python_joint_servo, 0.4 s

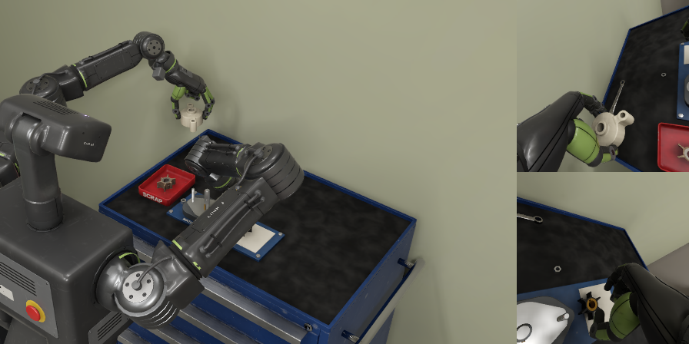R joints 120 17 -125 102 81 -80 127, 512 -112 1019, 2 2 -100, 71 -70 0, 21, tips 17 21 107, 17 72 108, 6 44 74, -10 40 66, -22 39 60. L joints 101 26 -88 46 110 -68 -27, 668 168 1126, 0 -1 -100, -69 73 -1, 54, tips 16 -13 124, 24 -82 125, 7 -82 125, -10 -43 56, -22 -42 51. Torso joints 444. Base. Camera -595 -804 2111, 69 41 -59, 55 -84 6
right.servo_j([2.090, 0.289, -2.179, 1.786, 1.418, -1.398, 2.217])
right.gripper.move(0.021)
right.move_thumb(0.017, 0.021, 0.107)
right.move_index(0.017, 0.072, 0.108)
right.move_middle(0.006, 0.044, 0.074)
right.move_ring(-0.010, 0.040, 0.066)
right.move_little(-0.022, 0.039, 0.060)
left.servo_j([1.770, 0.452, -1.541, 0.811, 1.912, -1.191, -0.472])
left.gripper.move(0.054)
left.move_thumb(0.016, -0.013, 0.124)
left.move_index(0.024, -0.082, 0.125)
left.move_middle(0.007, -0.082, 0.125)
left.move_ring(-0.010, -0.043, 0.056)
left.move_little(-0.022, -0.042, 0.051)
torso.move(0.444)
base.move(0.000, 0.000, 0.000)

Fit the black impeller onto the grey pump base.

right.servo_j([2.082, 0.284, -2.181, 1.782, 1.413, -1.395, 2.221])
right.gripper.move(0.022)
right.move_thumb(0.017, 0.021, 0.106)
right.move_little(-0.021, 0.039, 0.060)
left.servo_j([1.770, 0.452, -1.540, 0.809, 1.913, -1.192, -0.473])
left.gripper.move(0.039)
left.move_thumb(0.017, -0.035, 0.120)
left.move_index(0.022, -0.070, 0.124)
left.move_middle(0.006, -0.071, 0.123)
left.move_ring(-0.011, -0.042, 0.056)
left.move_little(-0.021, -0.041, 0.052)
